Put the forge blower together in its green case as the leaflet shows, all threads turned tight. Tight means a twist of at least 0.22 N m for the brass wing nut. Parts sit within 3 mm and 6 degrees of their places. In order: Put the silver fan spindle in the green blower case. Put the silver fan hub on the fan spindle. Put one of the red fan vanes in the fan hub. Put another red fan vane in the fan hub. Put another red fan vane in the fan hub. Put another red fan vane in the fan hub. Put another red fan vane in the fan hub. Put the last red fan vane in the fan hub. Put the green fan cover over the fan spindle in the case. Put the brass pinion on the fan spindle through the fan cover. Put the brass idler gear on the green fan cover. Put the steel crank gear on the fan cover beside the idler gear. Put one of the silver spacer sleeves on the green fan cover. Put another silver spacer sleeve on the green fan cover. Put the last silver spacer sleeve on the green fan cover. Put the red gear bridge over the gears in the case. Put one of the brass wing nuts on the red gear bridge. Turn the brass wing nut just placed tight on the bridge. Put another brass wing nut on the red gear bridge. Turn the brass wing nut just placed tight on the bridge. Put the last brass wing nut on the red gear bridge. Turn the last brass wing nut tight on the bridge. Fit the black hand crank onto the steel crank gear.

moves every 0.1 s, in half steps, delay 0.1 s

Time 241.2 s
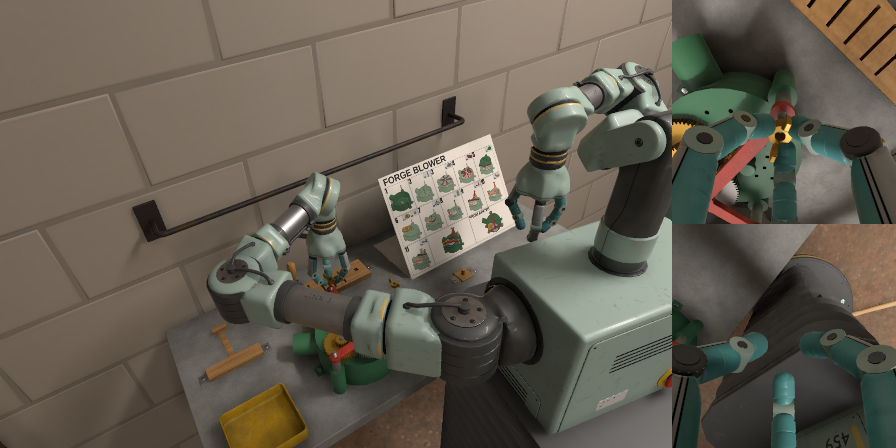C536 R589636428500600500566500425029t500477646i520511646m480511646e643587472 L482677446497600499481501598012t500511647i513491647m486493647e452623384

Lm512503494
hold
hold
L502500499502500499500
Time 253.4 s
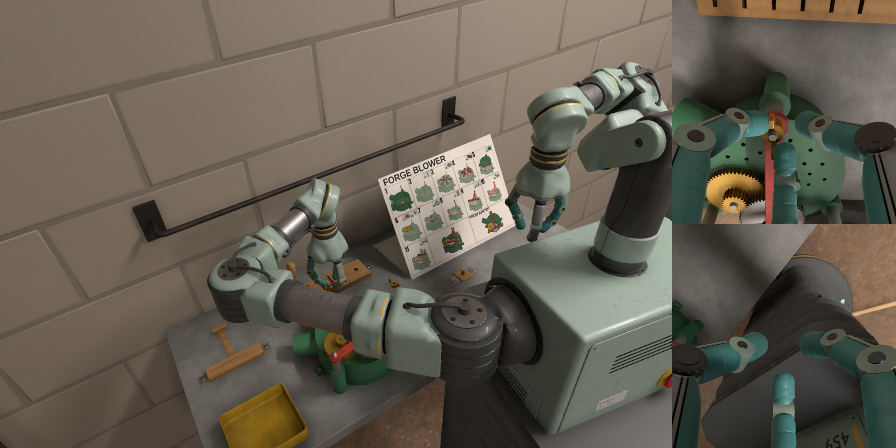C536 R589636429500600500566500425029t500477646i520511646m480511646e643587472 L484681447500600500549500587023t500519646i518488647m484492646e453623384

L506498492500592500500i501503500
L506498492500592500500
L504498492500592500500i500504499m500496501
L503498491500592500500i499505499
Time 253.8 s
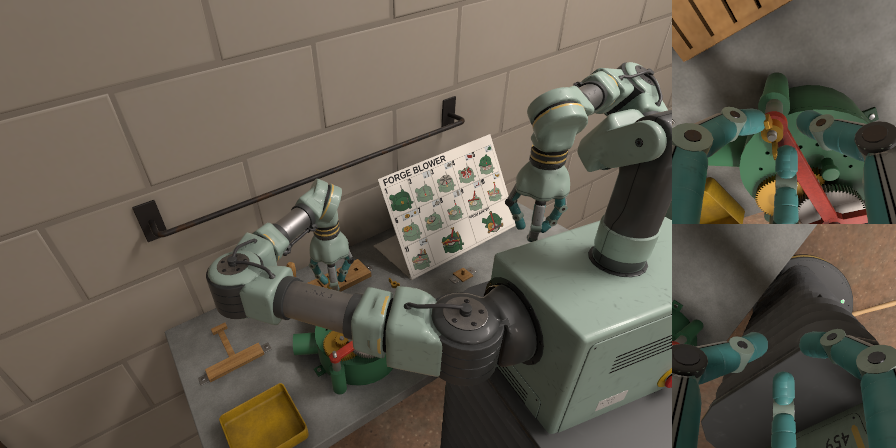C536 R589636429500600500566500425029t500477646i520511646m480511646e643587472 L485681446500600500585500553027t500520646i519487648m480492647e453620384

L503498491500588500500i498506499m501495501
L503498491500584500500i498507499m502494501
L502498493500578500500
L502498493500570500500i497508498m502493500
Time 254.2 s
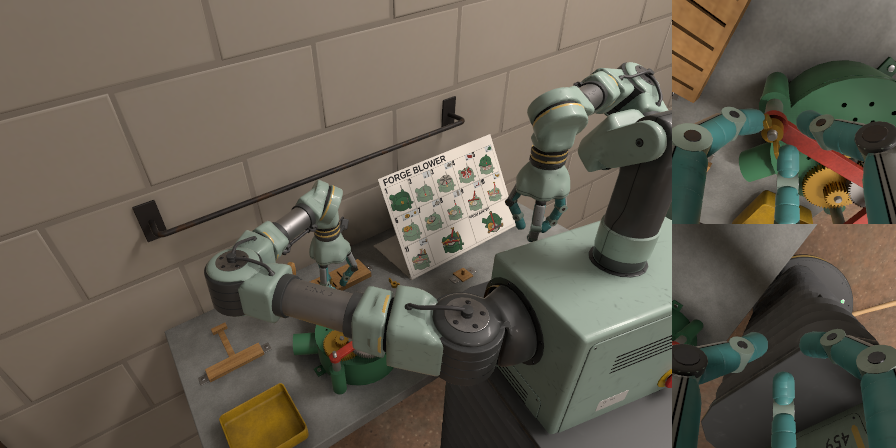C536 R589636428500600500566500425029t500477646i520511646m480511646e643587472 L485681445500600500600500508027t500520646i520486648m481493647e452618383

L501498496500562500500i496510497m503492500
L501498496500552500500i496511497
L501498497500536500500i496512497
Li495513496
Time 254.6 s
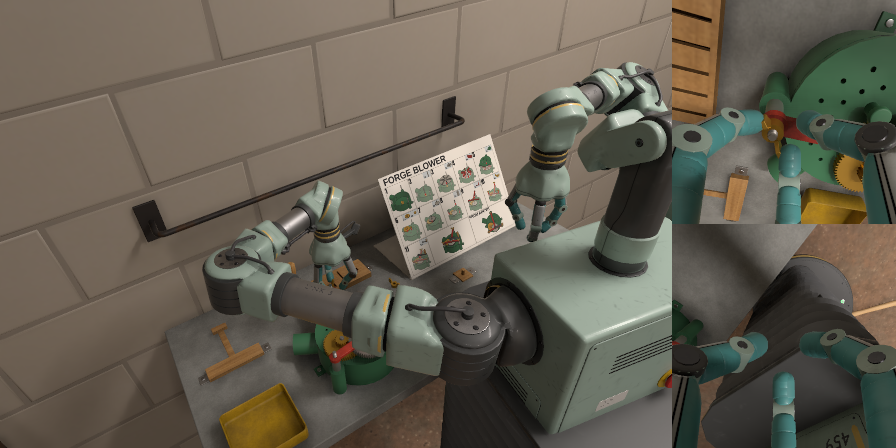C536 R589636428500600500566500425029t500477646i520511646m480511646e643587472 L485682444500600500596500473027t500520646i519485648m480495647e452616382

L504498499500510500500i495514496
L504498499i495515496m504489501
Li494515495
Li494516495m505488500
